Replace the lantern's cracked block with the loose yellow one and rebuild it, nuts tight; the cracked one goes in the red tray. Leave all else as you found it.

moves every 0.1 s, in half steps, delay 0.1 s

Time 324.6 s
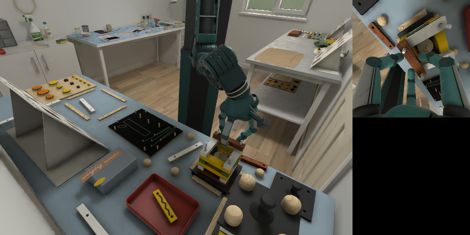C536 R546594355499600498401499514041t500471652i525514652m475514652e529552423

Ri502501500
hold
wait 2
R500486500
R500462500
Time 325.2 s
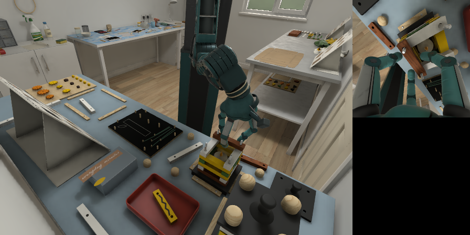C536 R546594356499600499401499514046t500469653i527516652m473516653e529552423

R500442500
R500432500
R520434503500498500500
R556444505502496501500
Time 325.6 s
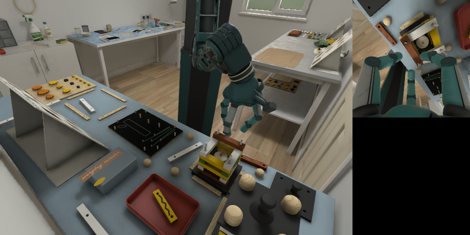C536 R546581356499600498401499514046t500469653i527516652m473516653e529551420

R585472507503494499500
R601514509503494499500
R593558508503494499500
R566592507500494500500
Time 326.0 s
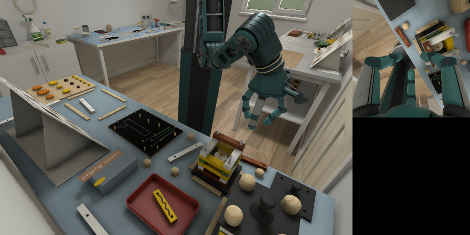C536 R565579357499600500400499509046t500469653i527516652m473516653e535550417

R537612505499494497500
R518620502499494497500
R506608500501494498500
R502584501
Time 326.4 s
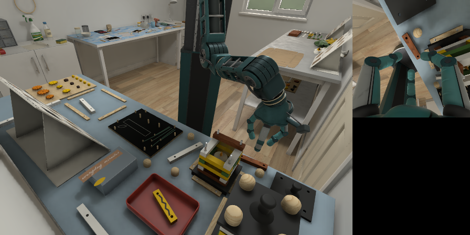C536 R573603358499600500400499505046t500469653i527516652m473516653e538551422

R500554500498498499500
R499524502
hold
hold
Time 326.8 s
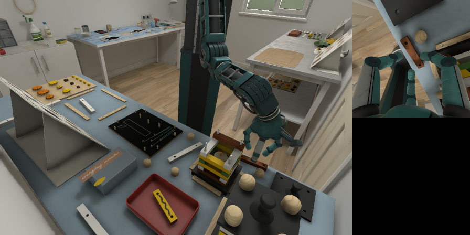C536 R573612358500600500400500503046t500469653i527516652m473516653e538552422

hold
R498518499
R499536497
R500542500
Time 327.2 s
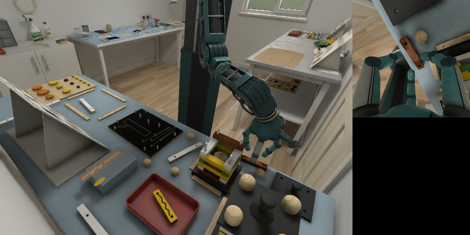C536 R573615358500600500400500503046t500469653i527516652m473516653e538552422

R500536500
R500520500
hold
R500500500
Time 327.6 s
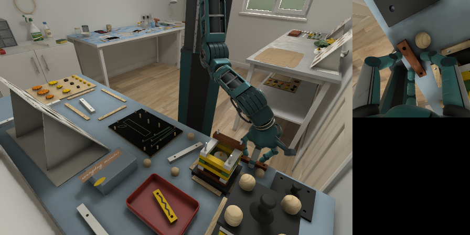C536 R573621358500600500400500503046t500469653i527516652m473516653e538551421

hold
Rt500503500i498499500m503498500
Rt500506500i493496500m505497500
Ri491495500
Rt500506500i496498500m505497500
Rt500503500i498499500m502499500
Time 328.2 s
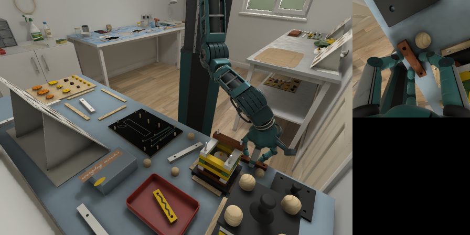C536 R573621358500600500400500503036t500474653i522513653m477513653e538551421

Rt500505498i496498498m506497498
R500496500t500505498i493496497m507496497
R500474500
R500448500m504498499
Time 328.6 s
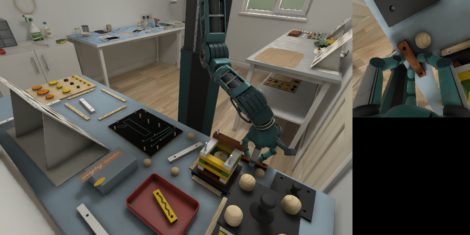C536 R573621358500600500400500503029t500478652i520512652m480511652e538551421

R499426497500502500500
R497410497
R493396489500504500500
R487388478502506501500
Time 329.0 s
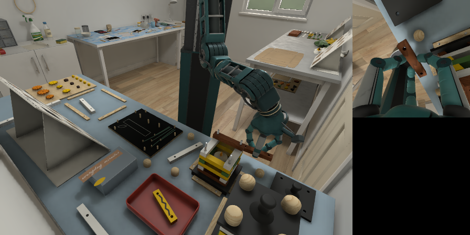C536 R572606358500600499400500504025t500480651i520512652m483510651e538552422

R473390463
R458402451502504501500
R436422441500506500500
R417446440
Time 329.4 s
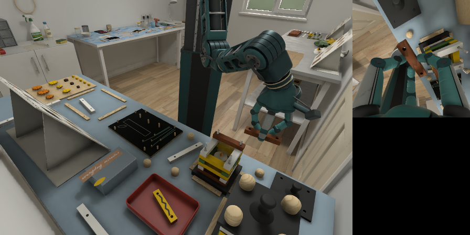C536 R568585352500600500400500507025t500480651i520512652m483510651e537547413

R400470449502504501500
R390490464502506501500
R398514488
R415532505500504500500
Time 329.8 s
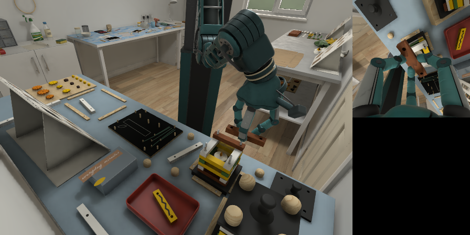C536 R546575340500600500401500511025t500480651i520511652m483510651e529541403

R450542509
R482540504
R499526502
Rm502499499
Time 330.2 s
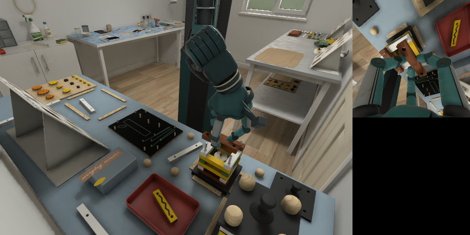C536 R534583341501600501401501513025t500480651i520511652m483510651e524543406

hold
Ri495497498
hold
hold
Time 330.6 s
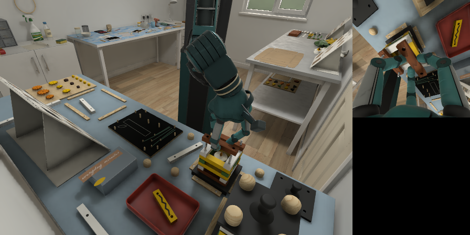C536 R534584341500600501401500513024t500480651i520511652m483510651e524543406

R501498498
hold
hold
hold
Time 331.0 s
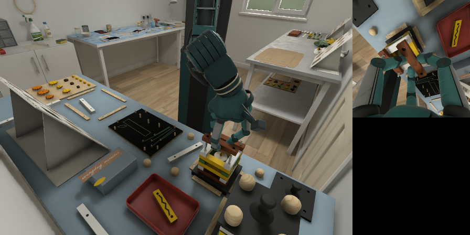C536 R534584340500600500401500513024t500480651i519511652m484510651e524543406

R500506500500504500500
R498512499500506500500
R498516499
R500518500
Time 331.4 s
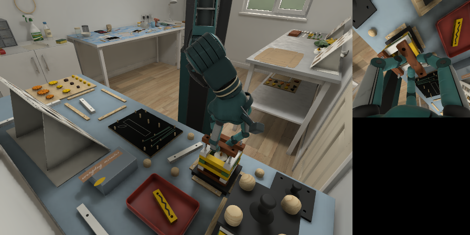C536 R534585340500600501401500516024t500480651i519511652m484509651e524544406

R500520500
R500518500
R500510500
hold
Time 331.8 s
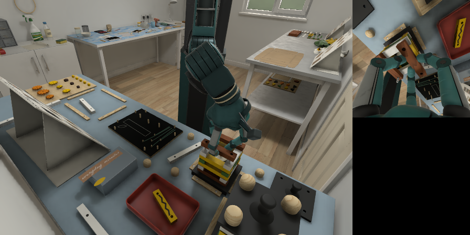C536 R534589340500600501401500516024t500480651i519511652m484510651e524544407

R500500500
Rt500501500
Ri496498499m501500500
hold
R501502498t500501500
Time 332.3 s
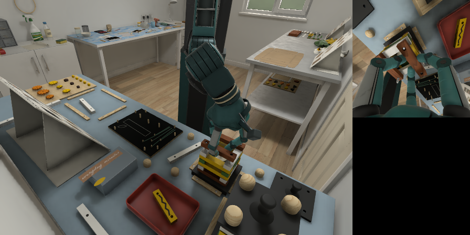C536 R534589340500600500401500516025t500480651i520512652m483510651e524544407

R503506497i495497498m501499499
R500506500
R499504504
R497504501
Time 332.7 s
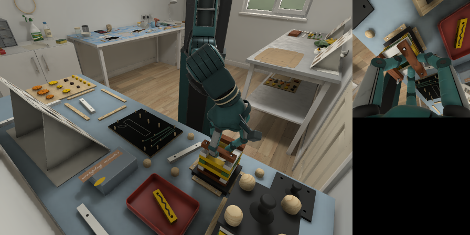C536 R534590340500600500401500516025t500480652i520512652m483510651e524544407

hold
R499502497
R499504496
R501504498
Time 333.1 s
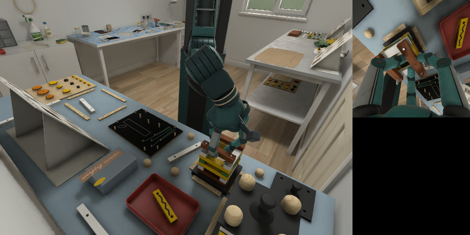C536 R534591340500600501401500516025t500480652i520512652m483510651e524544407

R500506500
Rt500501499m502499499
Rm501499500
hold
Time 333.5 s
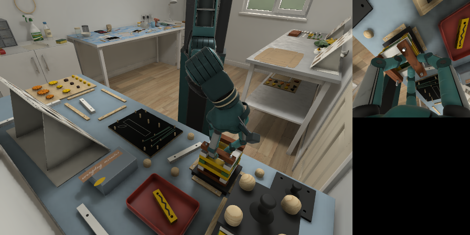C536 R534592340500600501401500516025t500480652i520512652m483510651e524544408

hold
R500510500
R500518500500502500500
R500514500
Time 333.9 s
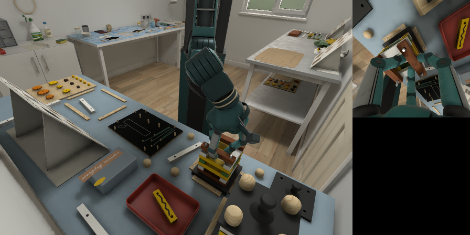C536 R534593340500600500401500516025t500480651i520512652m483510651e524544408

hold
hold
hold
Rt500499500i497499499m499501500
Rt500495501i501501500m496503501
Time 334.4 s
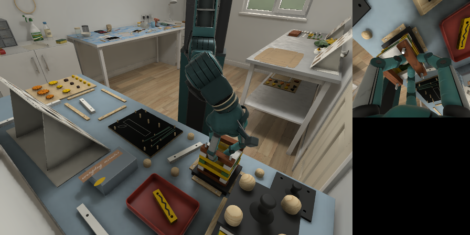C536 R534594340500600500401500516025t500480651i520512652m483510651e524545408

Rt500493501i503502500m493504501
Rt500494501i503502500
hold
hold
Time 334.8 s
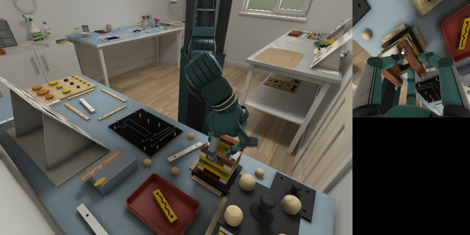C536 R534594340500600500401500517037t500473652i523513652m477513652e524545408

hold
R500496500
R500476500
R501452498
R501438498
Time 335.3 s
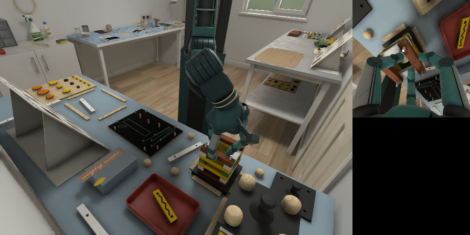C536 R534591340500600500401500517038t500473652i524514652m476514652e524545408

R509438499500504500500
R541458492500514500500
R577484481500524500500
R600508477500530500500
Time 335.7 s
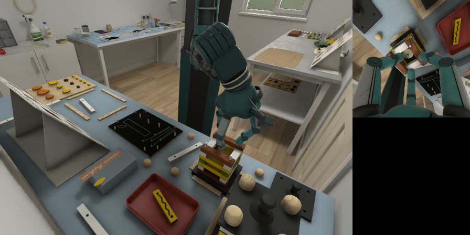C536 R540580339500600500403500524038t500473652i524514652m476514652e526543406

R609526476500534500500
R611536475500534500500
R610540474498534499500
R607544475498534499500
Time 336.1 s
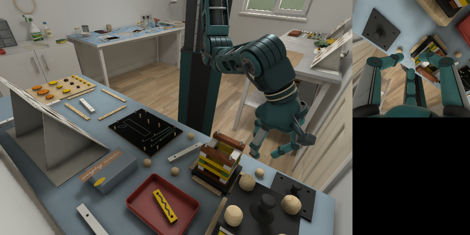C536 R561585334500600501410499544038t500472652i524514652m476514652e536543405

R604548476498534499500
R600552477498532499500
R589556479497530501500
R559556485497524501500
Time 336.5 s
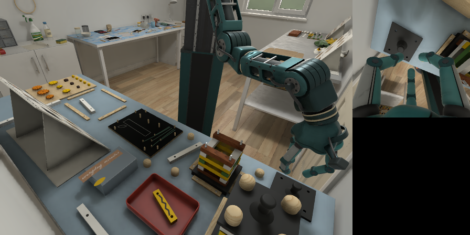C536 R586596328500600501426499567038t500472652i524514652m476514652e548538402

R531550492496516499500
R510530497
R500512500498502499500
hold
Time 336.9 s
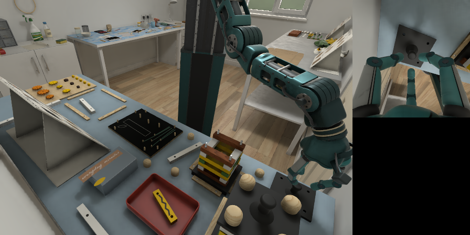C536 R592605327500600500433500574038t500472652i524514652m476514652e554534399

R497500501
hold
hold
hold
